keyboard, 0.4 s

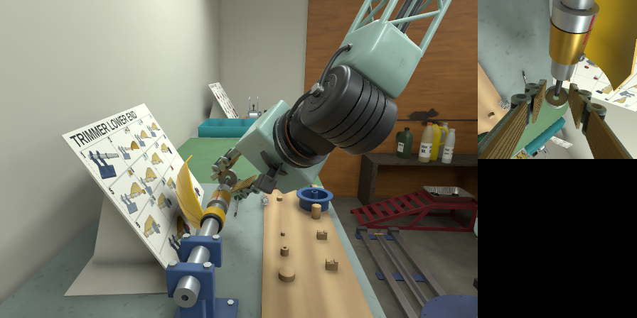R -24 228 616, -47 53 71, -70 -71 6, 42. Base. Camera 347, 0 28 96, 100 1 0

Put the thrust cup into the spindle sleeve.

> a1 s10 x11
